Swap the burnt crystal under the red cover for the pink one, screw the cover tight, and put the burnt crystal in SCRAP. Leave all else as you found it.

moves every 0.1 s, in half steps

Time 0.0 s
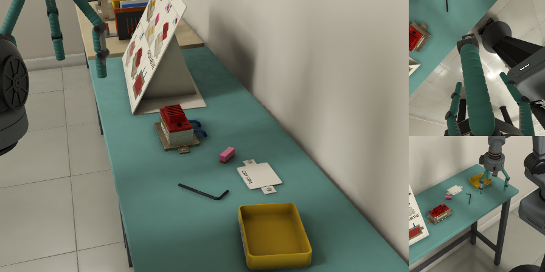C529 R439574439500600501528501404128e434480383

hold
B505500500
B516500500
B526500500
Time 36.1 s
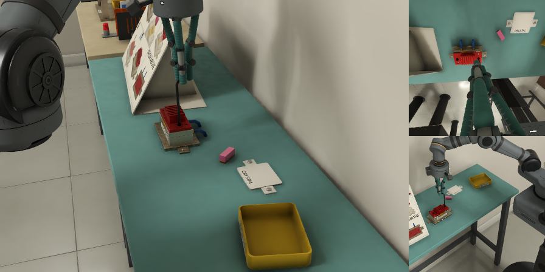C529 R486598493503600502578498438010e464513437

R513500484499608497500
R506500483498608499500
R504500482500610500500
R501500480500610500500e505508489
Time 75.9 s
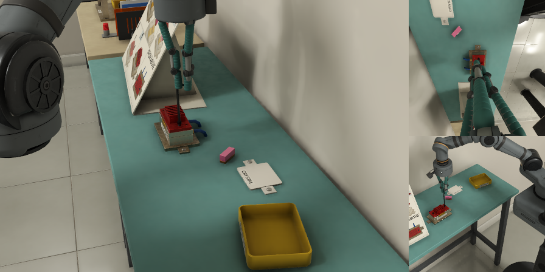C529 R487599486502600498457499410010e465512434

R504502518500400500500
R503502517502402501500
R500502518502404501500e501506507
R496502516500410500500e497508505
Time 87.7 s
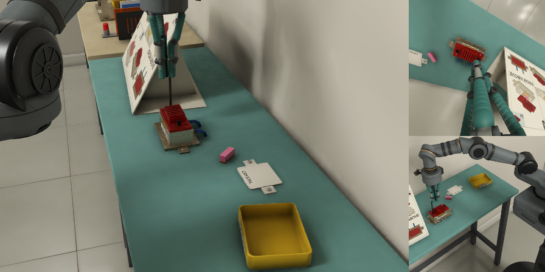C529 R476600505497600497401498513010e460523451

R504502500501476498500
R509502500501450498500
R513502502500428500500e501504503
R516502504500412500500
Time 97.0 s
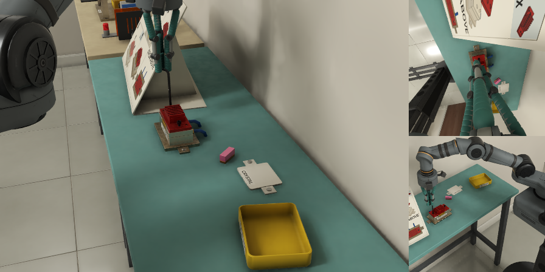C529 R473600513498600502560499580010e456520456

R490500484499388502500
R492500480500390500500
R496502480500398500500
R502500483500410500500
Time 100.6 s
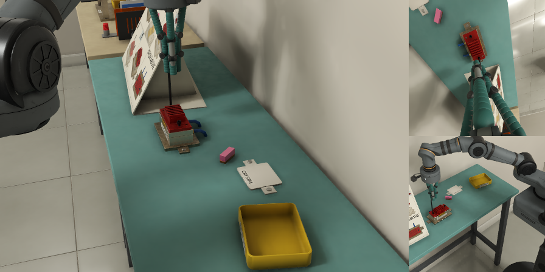C529 R479598505502600497415500447010e459520452

R484500492500600500500e500508491
R484500496500588500500
R488500501500570500500
R490500502500550500500
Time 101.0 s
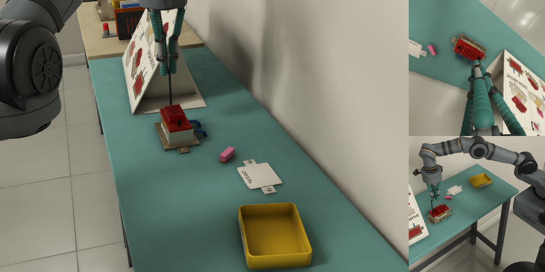C529 R476598505500600496400500504010e459522451

R495500502500526500500
hold
hold
R500500500500500500500
hold
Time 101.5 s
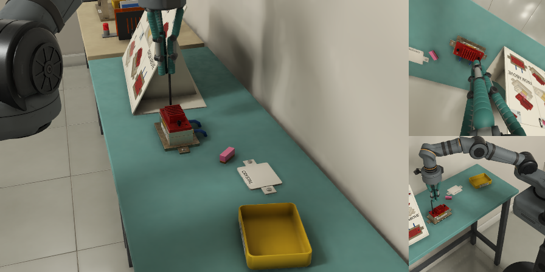C529 R475598505499600496401500512010e459522451

R500502500
R501506498
R501512498
hold
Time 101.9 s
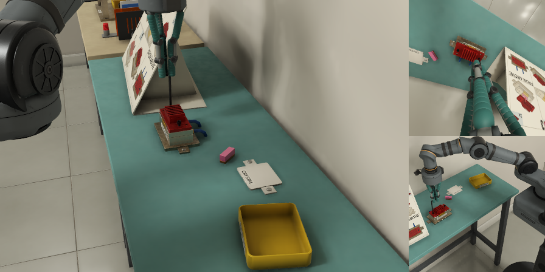C529 R476599505499600497401500512010e459522451

hold
hold
R504500500500478500500
R509502500500450500500
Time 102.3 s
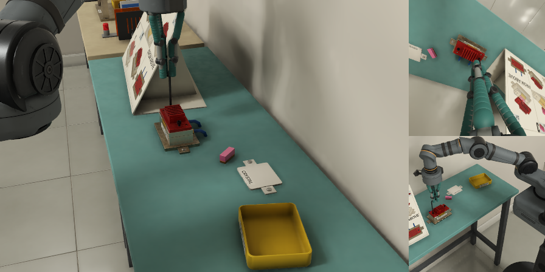C529 R476600505500600496400500500010e459522451

R513502502500426500500
R516502504500410500500
R519502507500400500500
R517502511502392501500
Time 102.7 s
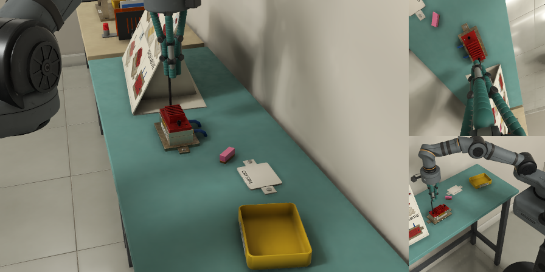C529 R480600506502600497424499435010e460521452

R515502514502390501500
R512502517502388501500
R508502520500388500500
R503502521500388500500e496508512
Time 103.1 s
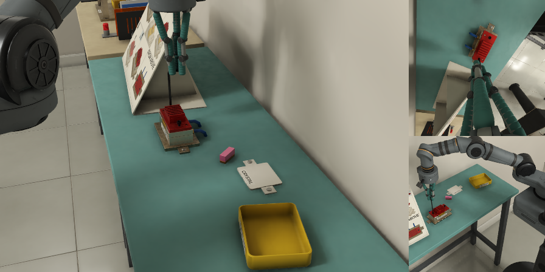C529 R482600509503600499498499400010e460521454

R498502521502388501500e498510508
R495502520502388501500
R491502518502388501500
R487502516500390500500
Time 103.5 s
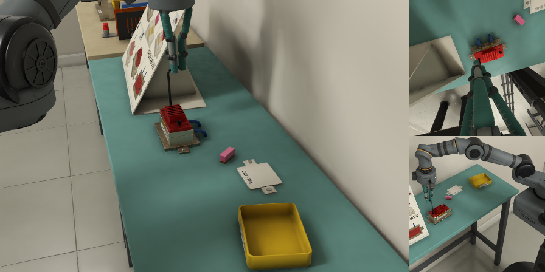C529 R480600513502600502574500432010e459522456

R484502514500390500500
R482502509499390502500
R481502506501388503500
R479502501501388503500
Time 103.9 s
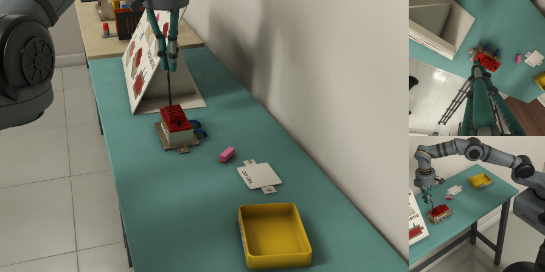C529 R477600515500600503600500509010e457521458

R479500496500388500500
R481502493500388500500
R486502488499390502500
R487500485499390502500
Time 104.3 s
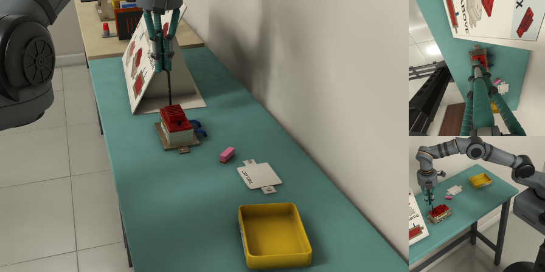C529 R473599513498600502559499581010e456519456

R491502482499388502500e501496489
R494502481500390500500e502498487
R498502481500398500500
R502502483498410499500
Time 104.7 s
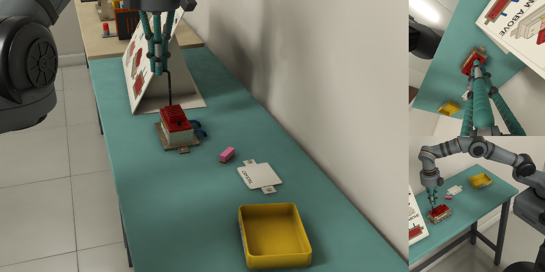C529 R471599509497600500483499599010e456517454

R504502488498430499500
R504502493498450499500
R503502495500472500500
hold
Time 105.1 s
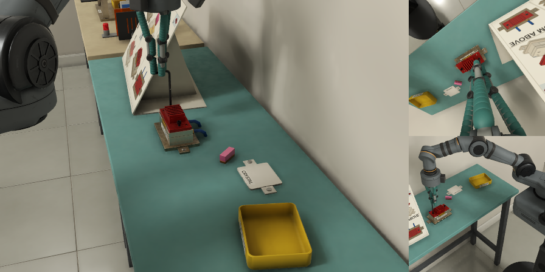C529 R472599508497600499453500588010e456516453

hold
hold
R501494503500508500500
R502488505499520502500
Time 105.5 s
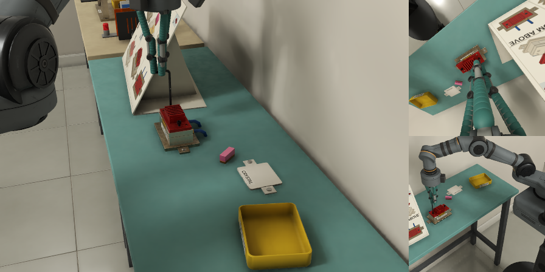C529 R472599508497600499457499590010e456516453

R500488509499536502500
R499496511498550499500
R498500513499570497500
R501500516501588498500
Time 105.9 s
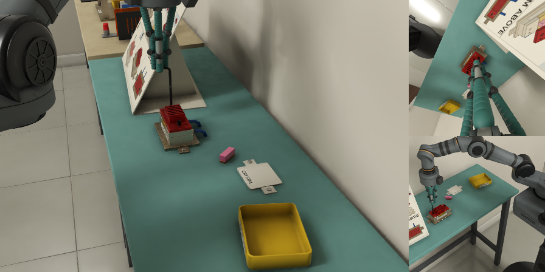C529 R472598510497600500500500600010e456517455

R504500518500600500500
R509500518500606500500
R510500516501608498500
R513500513501608498500e504512500
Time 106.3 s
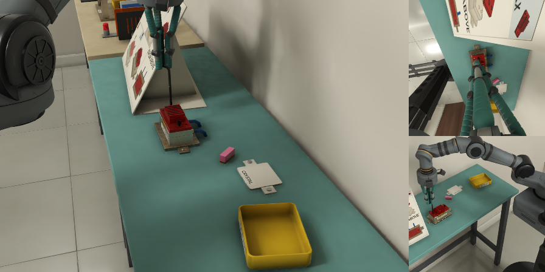C529 R473598514498600503572500569010e456518456

R516500508500610500500
R520500505500610500500
R520500505501610498500
R518500500501610498500
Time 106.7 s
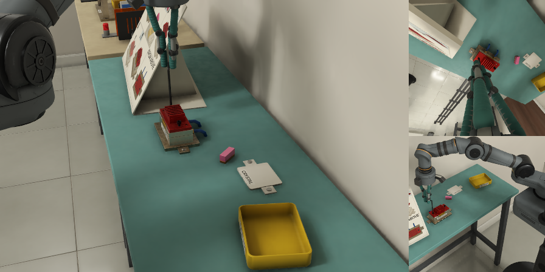C529 R477598515501600504600500493010e457520457

R519500494501610498500
R519498489500610500500
R513500487500608500500e507506495
R510500485500608500500
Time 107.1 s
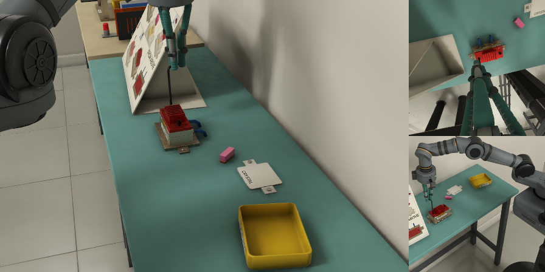C529 R481598513503600502562500422010e459521456

R506500483500610500500
R503500481500610500500
R501500480498610499500
R496500480498610499500
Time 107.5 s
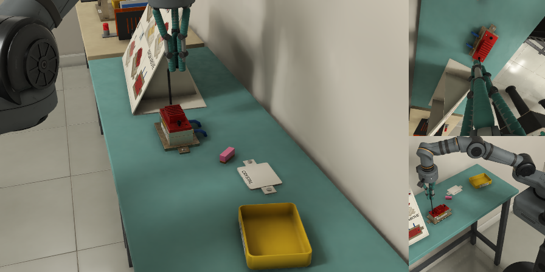C529 R482598509504600499484500401010e459520454

R494500481498610499500e501502489
R490500484498608499500e501508489
R485500486500610500500
R482500491500608500500
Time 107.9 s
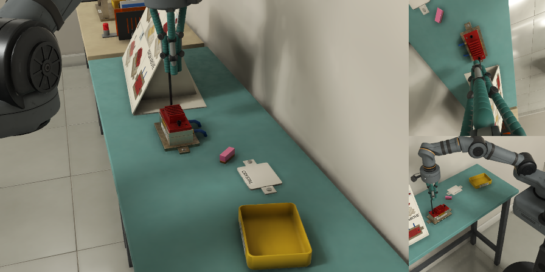C529 R479598505502600497416500446010e460521452

R483500494498600499500
R484500496498588499500
R487500500500570500500
R491500500500550500500
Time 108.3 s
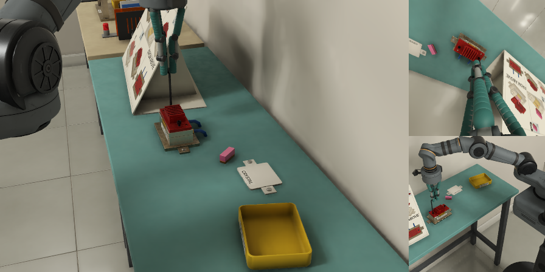C529 R476598505500600496400500503010e459521451

R496500500500528500500
hold
hold
hold
R500506500
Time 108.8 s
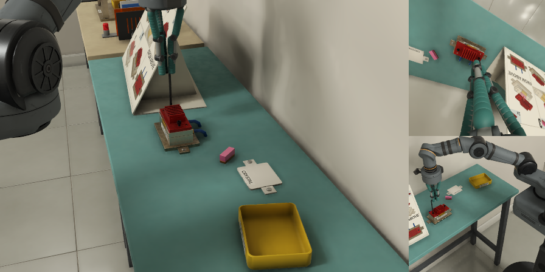C529 R476598505499600496401500511010e459521451

R500510500
R500508500
hold
hold
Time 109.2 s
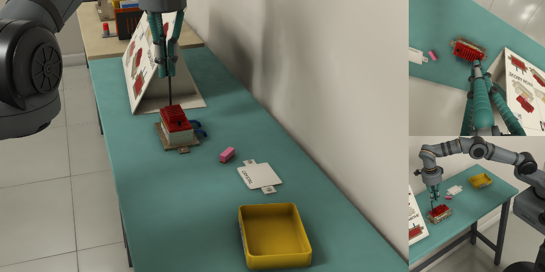C529 R476599505499600496401500511010e459522451

R500500500
R500500500500496500500
R504502500500478500500
R509502500500454500500
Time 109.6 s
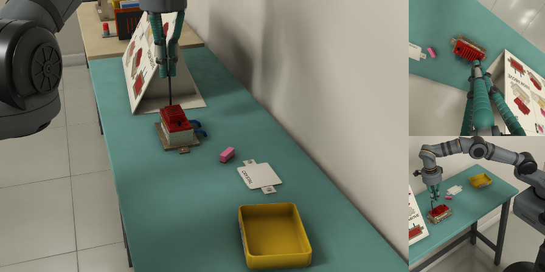C529 R476599505500600496400499498010e459522451

R513502500502428501500
R516502504502410501500
R516502508500400500500
R516502513500392500500
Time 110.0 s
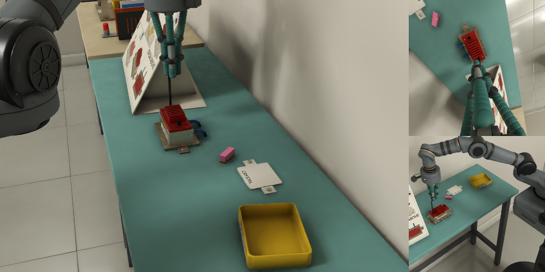C529 R480599506502600497424499435010e460521452

R515502514502390501500e504504506
R512502517502390501500e501506503
R508502520502388501500e499506506
R503502521502388501500
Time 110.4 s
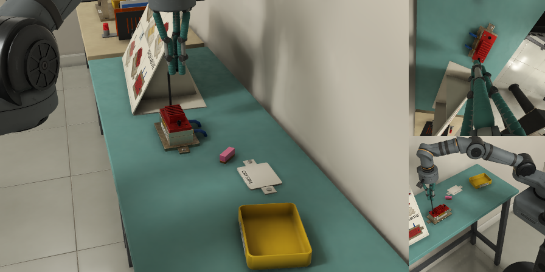C529 R482599509503600499498499400010e460521454

R498500521502390501500
R494500521502390501500
R490500520502388501500
R487500516500388500500
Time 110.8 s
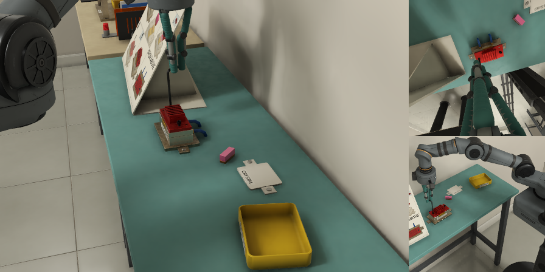C529 R480599513502600502574500432010e459521456

R485500513500390500500
R484500510499390502500
R482500504501390503500
R481500502501390503500
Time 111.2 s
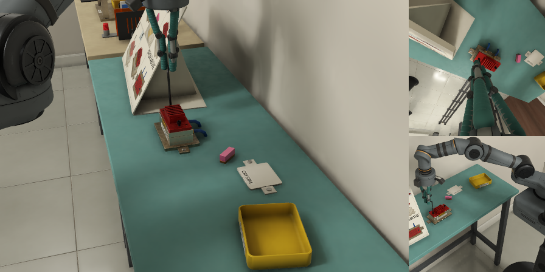C529 R477599515500600503600500509010e457521457

R479500496502388501500
R481500493500388500500e496498494
R483500489499390502500
R487500485499390502500
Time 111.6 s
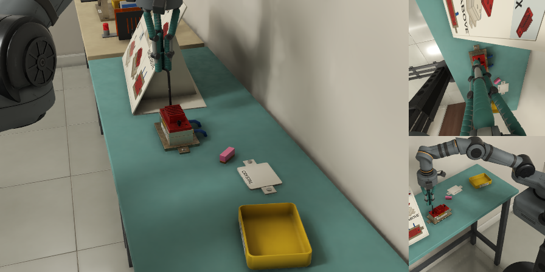C529 R473599513498600502559500580010e456519456

R491500482499390502500
R494500481500392500500
R498500481500398500500
R500502482500408500500
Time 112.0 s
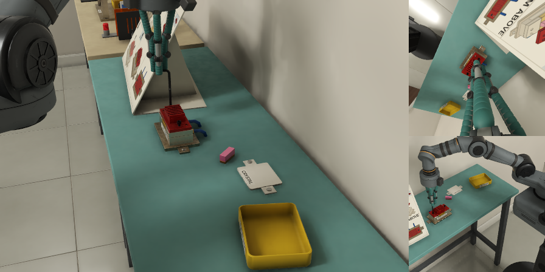C529 R471599509497600500484499599010e456517454

R502502487498430499500
R504502491498450499500
R502502496500474500500
R501502498500492500500
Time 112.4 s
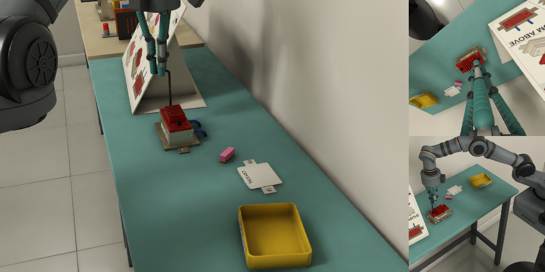C529 R471599508497600499454500589010e456516453

hold
hold
R501494503499508502500
R502488505499518502500
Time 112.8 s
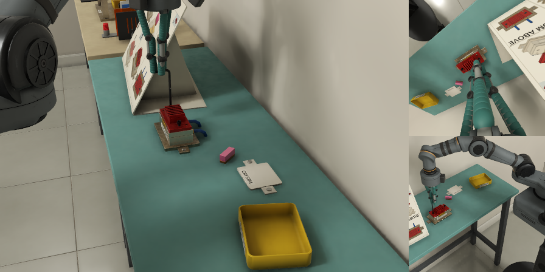C529 R472598508496600499458499591010e456516453

R501490507499534502500
R497496510500550500500
R498498513499570497500
R501500516499588497500
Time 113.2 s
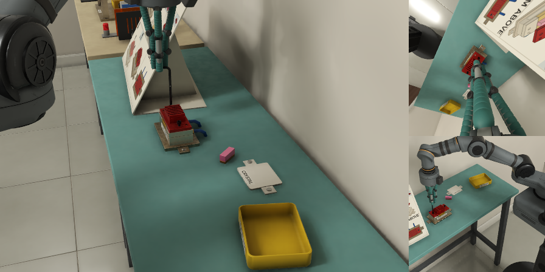C529 R472597510496600500501500600010e456516455

R504500518500600500500e504514504
R509500518500606500500
R513500515500608500500
R513500513501610498500
